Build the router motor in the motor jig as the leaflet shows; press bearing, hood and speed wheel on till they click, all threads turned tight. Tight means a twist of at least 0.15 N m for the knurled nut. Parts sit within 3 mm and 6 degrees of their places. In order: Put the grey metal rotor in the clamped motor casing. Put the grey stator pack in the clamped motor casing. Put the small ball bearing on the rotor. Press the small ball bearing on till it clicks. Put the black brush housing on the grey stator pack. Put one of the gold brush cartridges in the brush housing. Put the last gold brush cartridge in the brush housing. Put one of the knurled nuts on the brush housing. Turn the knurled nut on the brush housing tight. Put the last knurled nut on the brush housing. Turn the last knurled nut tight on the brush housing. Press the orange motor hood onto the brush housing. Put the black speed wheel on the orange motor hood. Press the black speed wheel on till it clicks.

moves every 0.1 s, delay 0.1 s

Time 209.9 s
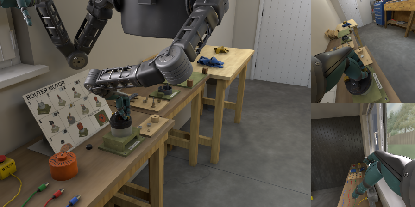C524 R376532503523562425426461445096t515488623i521606624m504606625r487607622e401591596 L466640533524596488455500411002t516466624i516443626m507455563r490457555e514568479

L500500500
hold
hold
Lt500495499i501506498
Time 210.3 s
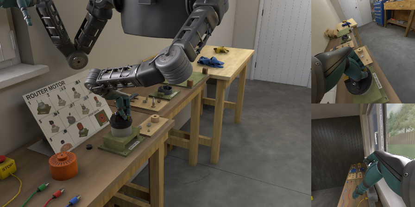C524 R376532503523562425426461445096t515488623i521606624m504606625r487607622e401591596 L466640533524596487455499411002t516466624i516443626m507455563r490457555e514567478

Lt500499500i500501500
Lt500502500i500498500
Lt500504500i499496500
Lt500507500i499491499m500500502r500501503
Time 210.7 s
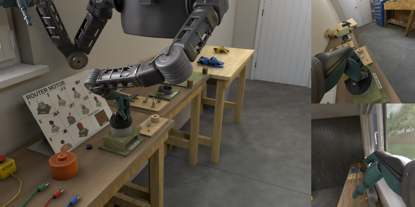C524 R376532503523562425426461445096t515488623i521606624m504606625r487607622e401591596 L467640533524596487455499411004t515467624i516441627m507455563r490457555e514567478

Lt500506500m500500504r500502506
Lt500501500i500496499m500501504r500502508
Lm500501507r500502506
L500496500i500501500m500500504r500501504
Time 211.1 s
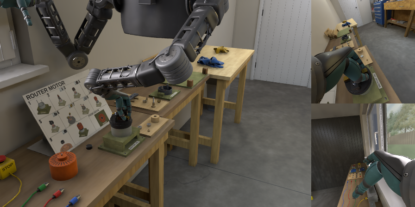C524 R376532503523562425426461445096t515488623i521606624m504606625r487607622e401591596 L466640533524596487455499411014t515473624i515433625m507456566r490459561e514567478

L500489500m500499504
L500485500m500500502r500500502
L500486500m500500502
L500491500m499500502
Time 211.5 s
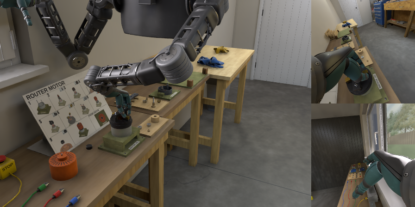C524 R376532503523562425426461445096t515488623i521606624m504606625r487607622e401591596 L467637533524596487455499411012t515472624i515434625m507456571r490460565e515566477

L500496500
Lm500500502
hold
hold
B496500500
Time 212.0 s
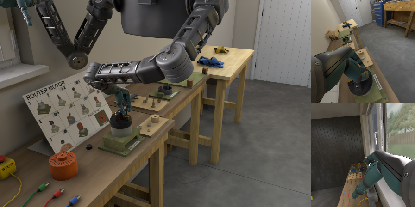C524 R376532503523562425426461445096t515488623i521606624m504606625r487607622e401591596 L467634533524596487455499411011t515472624i515434625m506456574r490460566e515565477

B485500500
B471500500
B457500500
B447499501
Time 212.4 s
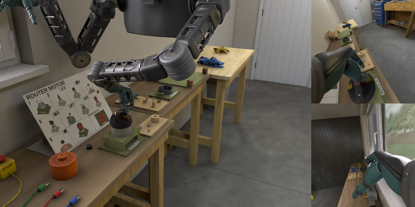C524 R380532510523562425426461445096t515488623i521606624m504606625r487607622e404590602 L470634540524596487455500411011t515472624i515434625m507456574r490460566e518565482

B441499501
B441500501
L501500500 B445500500
B453499500
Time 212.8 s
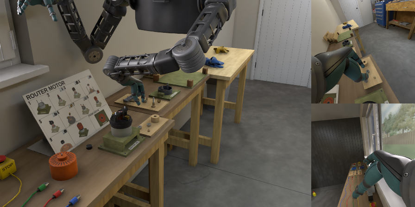C524 R392533531523562425426461445096t515488623i521606624m504606625r487607622e414590623 L482634562524596488455500411011t515472624i515434625m507456574r490460566e529565503

B466499500
B481500500
hold
hold
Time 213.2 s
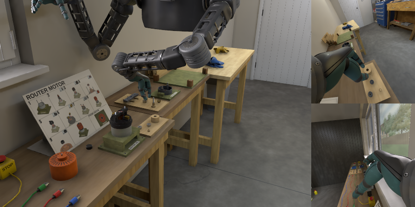C524 R397533543523562425426461445096t515488623i521606624m504606625r487607622e422591637 L488634574524596487455499411011t515471624i515434625m507456574r490460566e536565517

hold
hold
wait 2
Lt499504501i500495501m499500503
Lt499515502i501483502m499497520
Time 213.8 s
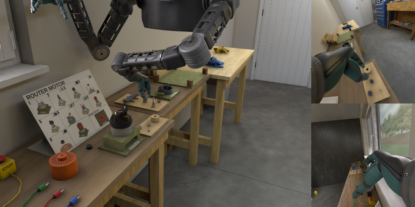C524 R397532542523562425426461445096t515488623i521606624m504606625r487607622e421591636 L487634573524596487455499411011t515471624i515434625m507456574r490460566e536565517

Lt500529501i504471501m498481540
Lt500534498i507469498m498451545
Lt501526497i506477497m500443529
Li505488497m502460509
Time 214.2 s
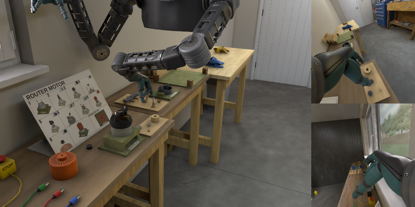C524 R397532542523562425426461445096t515488623i521606624m504606625r487607622e421591636 L487634573524596487455500411062t515498626i519406627m504437616r490460566e536565517

Lm502480500
hold
Lt500501500
hold
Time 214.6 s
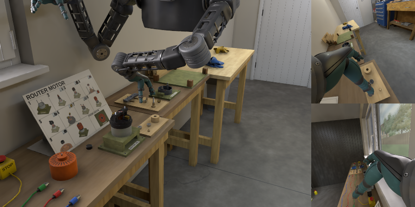C524 R397532542523562425426461445096t515488623i521606624m504606625r487607622e421591636 L487634573524596487455500411096t515512623i523397625m506394625r490460566e536565517

Lt500492501i500504500m500505500
L499502499500497501500t500487502i500511501m500512500
L498504499500493501500t500486501i500509500m500512500
L498507498500488502500i500506499m500512500
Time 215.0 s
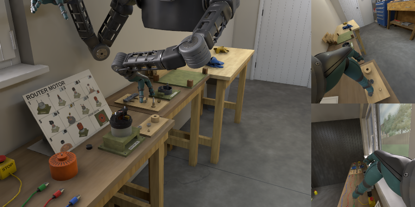C524 R397532543523562425426461445096t515488623i521606624m504606625r487607622e421591636 L487634573524596488457499410091t515506624i523402627m506399625r490460566e536566517

L497510497500484503500t500495500i500506499m500512500
L497511496501482504500i500509500m500512500
L496511497501482504500t499498498i500510500m500512500
L496511497501482503500t499492500i500510500m500512500
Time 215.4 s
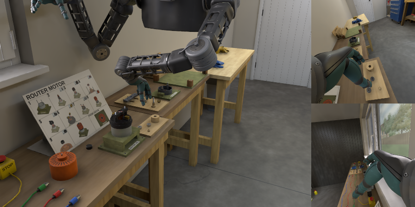C524 R397532542523562425426461445096t515488623i521606624m504606625r487607622e421591636 L486638572522597493477498403067t516496625i523413626m506415625r490460566e543568515

L496511497500481503500t500489500i500510500m500507500
L497511498500481504500t500489500i500505500m500505500
L497512497500481504500t500490500i500506500m500503500e521505496
L497512497501481504500t500500499i500503499e520505497
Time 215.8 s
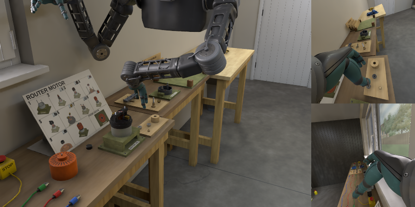C524 R397532542523562425426461445096t515488623i521606624m504606625r487607622e421591636 L484643571519598499504498400046t515486625i523425626m506426626r490460566e551572514

L496511497501482504500t500496499i500507499m500505499r500500498
L497511498500482503500t500499500i500501500m500501500r500499500
L497511498499481503500t500494500i500502500m500502500r500500499
L496511497498481503500t500498500i500498500m500498500r500500501
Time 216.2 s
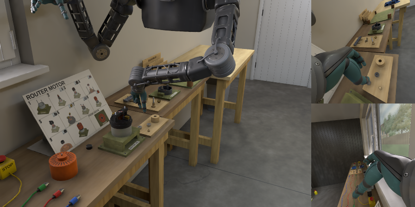C524 R397532543523562425426461445096t515488623i521606624m504606625r487607622e421591636 L483648570513599504531500405036t515481624i523430625m506430625r490460565e560574513

L496511498498482503500t500498500
L496511498498482503500t500499500
L497512498498481503500
L497511498498481503500
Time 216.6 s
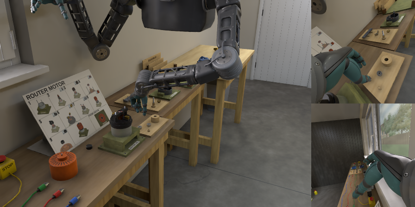C524 R397532542523562425426461445096t515488623i521606624m504606625r487607622e421591636 L481653569508600504556499417035t515478624i523428625m506429625r490460566e567577514

L497511498498481503500
L496511498498482503500
L496511498498482503500
L497510498498484503500
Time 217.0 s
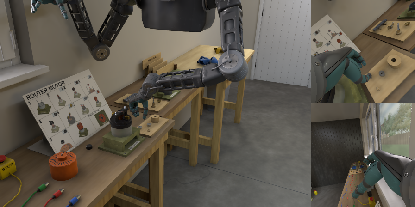C524 R397532542523562425426461445096t515488623i521606624m504606625r487607622e421591636 L479658568503600503577499436034t515478624i523428625m506429625r490460566e574581518

L498509498498487502500
L498506498499491501500
L498503499499494501500
hold
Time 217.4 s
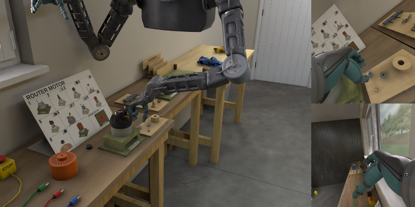C524 R397532543523562425426461445096t515488623i521606624m504606625r487607622e421591636 L478661567500600501588500452034t515478624i523428625m506429625r490460566e578586524

hold
L500500500
hold
hold
L501508500
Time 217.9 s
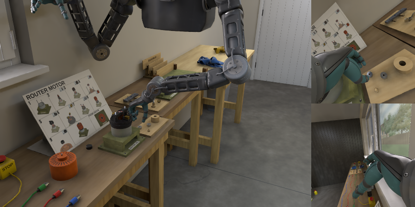C524 R397532542523562425426461445096t515488623i521606624m504606625r487607622e421591636 L478662567500600500589500454034t515478624i523428625m506429625r490460566e579586525

L501516500
L501520500
L500520499
L500517499
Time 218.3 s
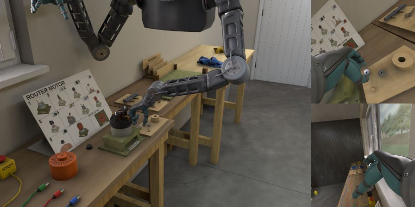C524 R397532542523562425426461445096t515488623i521606624m504606625r487607622e421591636 L478668567500600500589500454034t515478624i523428625m506429625r490460566e578587526

L500511501
L500505501
hold
hold
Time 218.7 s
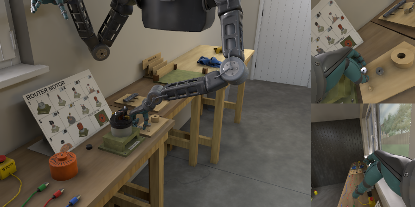C524 R397532542523562425426461445096t515488623i521606624m504606625r487607622e421591636 L478672567500600500589500454035t515478624i523428625m506429625r490460566e577588528

Lt500495500i500504500m500504500
hold
Li500504500m500504500
Lt500495500i500504500m500505500
L500501500500500500500t500494500i500504500
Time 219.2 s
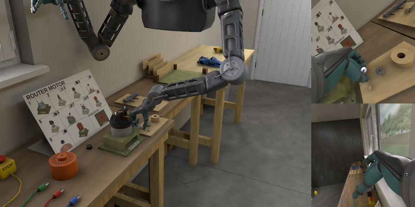C524 R397533542523562425426461445096t515488623i521606624m504606625r487607622e421591636 L478672567500600500589500454029t515477625i523433625m506433625r490460566e577588528

Li500504500m500505500
Lt500492499i500504500m500505500
Lt500492499i500504500m500505500
Lt500491499i500505500m500505500
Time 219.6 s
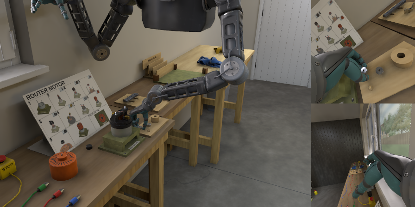C524 R397533542523562425426461445096t515488623i521606624m504606625r487607622e421591636 L478672567500600500589500454021t515474625i523438625m506439625r490460566e577588527

Li500505500m501500500
Lt500498500i500501500m500501500
Lt500492498i500502499m500503498r500500499
Lt501487496i499504498m500506497r500500497
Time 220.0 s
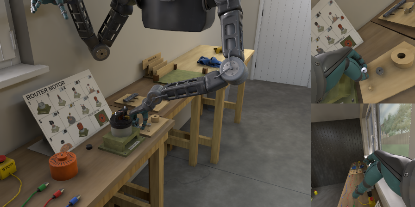C524 R397532542523562425426461445096t515488623i521606624m504606625r487607622e421591636 L478672567500600500589500454017t515472625i524440626m506440626r490460566e577588528

Lt501483495i499506498m500507497
L500501500t501485495r500500497
Lt501485496i499507498m499507498r500500497
Lm499508497
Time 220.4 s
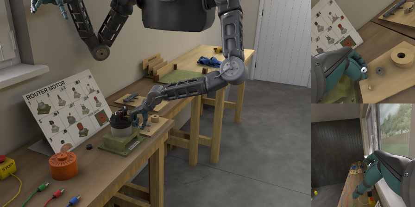C524 R397532542523562425426461445096t515488623i521606624m504606625r487607622e421591636 L478672567500600500589500454014t515469624i524440625m506441625r490460562e577588527

Lr500500497
hold
L500496500m500507497r500499497
L500486500
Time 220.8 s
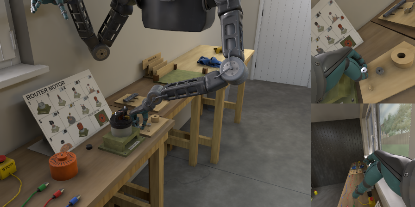C524 R397532542523562425426461445096t515488623i521606624m504606625r487607622e421591636 L478672567500600500589500454013t515469624i524441625m506442625r490460559e577588527

L500476499e504493491
L500469500r500499498
L500465500
L500465500
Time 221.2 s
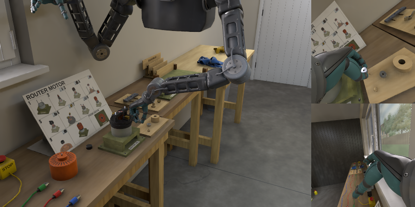C524 R397532542523562425426461445096t515488623i521606624m504606625r487607622e421590636 L478661567500600500589500454013t515469625i524441625m506442625r490458556e579586525

L500465500
L500465500
L500465500
L500465500
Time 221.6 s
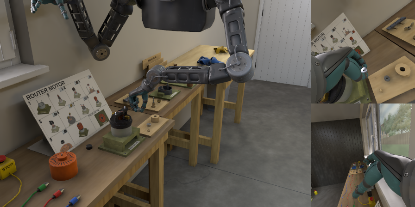C524 R397532542523562425426461445096t515488623i521606624m504606625r487607622e421591636 L478646567500600500589500454013t515469625i524441625m506442625r490458556e581583521

L500466500
L500466499
L499466499500498500500
L497467496500493500500
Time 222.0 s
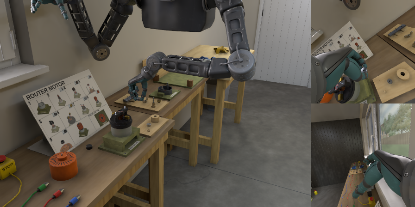C524 R397532543523562425426461445096t515488623i521606624m504606625r487607622e421591636 L478632567500600500589500455013t515469625i524441625m506442625r490458556e581580518

L495476492500488499500
L494489489500484499500
L493498489500481500500
L493502488500480501500
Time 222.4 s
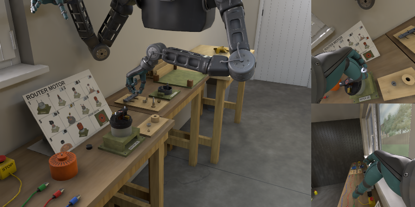C524 R397532542523562425426461445096t515488623i521606624m504606625r487607622e421591636 L476623563501600500596499472013t515469625i524441625m506442625r490458556e581580518

L492502487500481500500e500508510
L492502487499481500500e497508509
L492502487499480500500
L493502488500480500500
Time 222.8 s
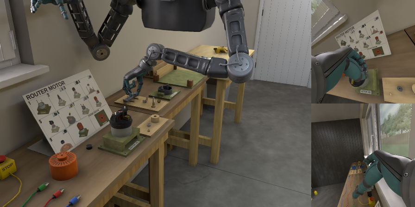C524 R397532542523562425426461445096t515488623i521606624m504606625r487607622e422590636 L473624557500600500600500501013t515469625i524441625m506442625r490458556e581584522

L493501487500481500500
L493501488500481500500
L492501488499481500500
L492502488499480500500
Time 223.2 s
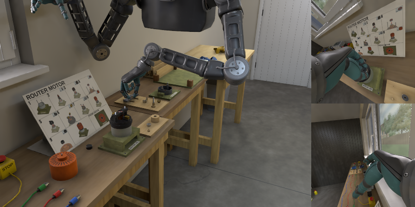C524 R397532542523562425426461445096t515488623i521606624m504606625r487607622e421591636 L470625552501600500596499530013t515469625i524441625m506442625r490458556e579588528

L492502487500480501500
L493502487500481501500
L493501487500481500500t502485496i498508497r500499500e487506510
L492501487499481500500e484505510
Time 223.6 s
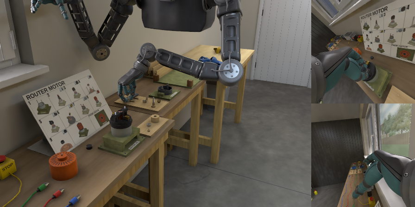C524 R397533542523562425426461445096t515488623i521606624m504606625r487607622e421591636 L467626547500600500583500556013t515469625i524441625m506442625r490458556e575592534

L492501488499481500500e484505511
L493502488500481500500
L493502487500480500500
L493501487500480500500
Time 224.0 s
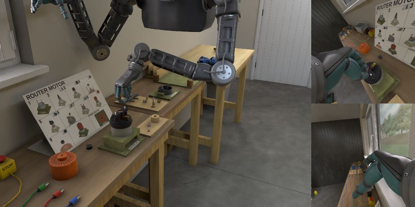C524 R397532542523562425426461445096t515488623i521606624m504606625r487607622e421591636 L464626541500600500564500577013t516470625i523441625m506442625r490457556e568594538

L492501488500481500500
L492501488500481500500
L492502488500481500500
L493502487499480500500e479499508
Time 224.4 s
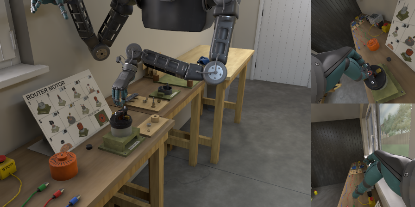C524 R397532542523562425426461445096t515488623i521606624m504606625r487607622e421591636 L461627536500600500539500592013t516470625i523441625m506442625r490457556e560596544

L493501487499480500500
L492500487500481500500
L493501489500483500500e480493499
L494502490500485500500e482490490
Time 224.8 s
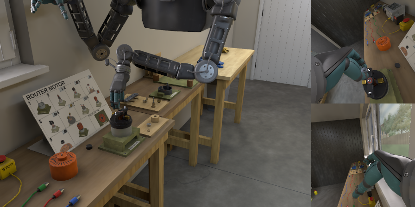C524 R397532543523562425426461445096t515488623i521606624m504606625r487607622e421591636 L457628531500600500511500599013t516470625i523441625m506442625r490457556e552595548

L496501492500488500500t500485495e486490489
L497500496500493500500e491493493
L499500497500496500500e495496495
hold
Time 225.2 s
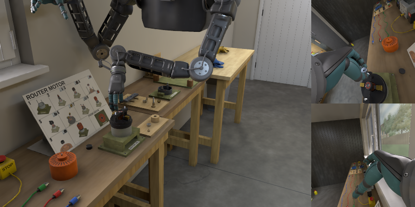C524 R397532543523562425426461445096t515488623i521606624m504606625r487607622e422590636 L456628528500600500496500600013t515469624i523441625m506442625r490457556e546591544

L500500500500500500500
hold
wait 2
L501504502
L501508503e501499496
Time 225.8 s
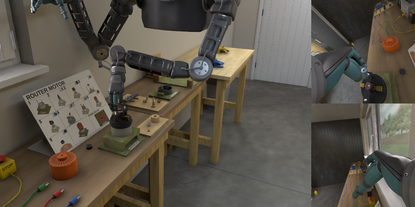C524 R397532542523562425426461445096t515488623i521606624m504606625r487607622e421591636 L456628527500600500496500600013t515470624i523441625m506442625r490457556e545591543

L501510502e501497493
L501508500e501497493
L500507500
L500505500
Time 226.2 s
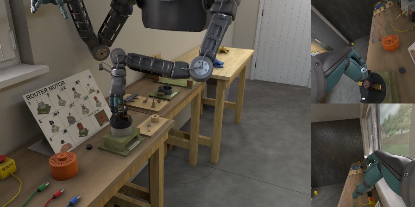C524 R397532542523562425426461445096t515488623i521606624m504606625r487607622e421590636 L456631528500600500496500600013t515470624i523441625m506442625r490457556e546590541

hold
hold
L500500500501502500500t502483495m500507497
L500499500500506500500t502482494i499508497
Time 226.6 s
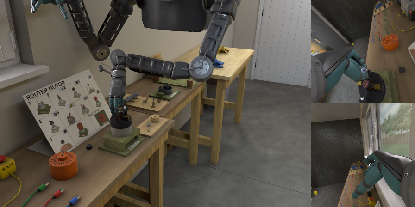C524 R397532542523562425426461445096t515488623i521606624m504606625r487607622e421591636 L456633528500600500496500600013t515470624i523441625m506442625r490457556e546590541

L500499500500511500500
L500499500500519500500
L500499500500534500500e527495474
L500500500500549500500
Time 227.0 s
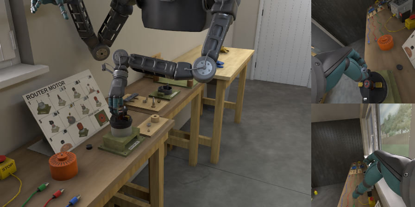C524 R397533543523562425426461445096t515488623i521606624m504606625r487607622e421591636 L456632528500600500512500599013t516469624i524441625m506442625r490457556e550590538

L500500500500556500500e539482459
L500499501500558500500
L500500501501558500500t500483495i498510497m500508496
L500500501501557500500e516466461
